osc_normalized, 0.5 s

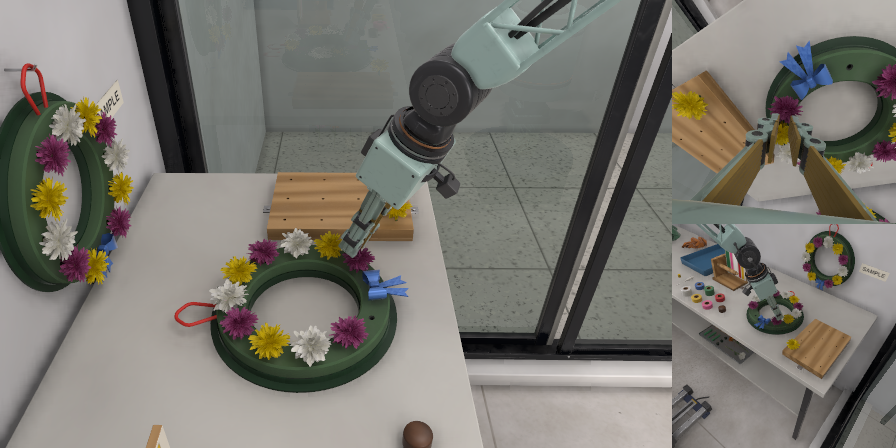R 793 -486 72, 34 -22 -92, 54 84 0, 17. Base. Camera 812 238 655, 2 -80 -61, -100 -2 -1

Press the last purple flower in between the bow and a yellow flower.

[-0.003, -0.005, 0.126, -0.005, -0.005, 0.000, 0.35, 0.000, 0.000, 0.000]
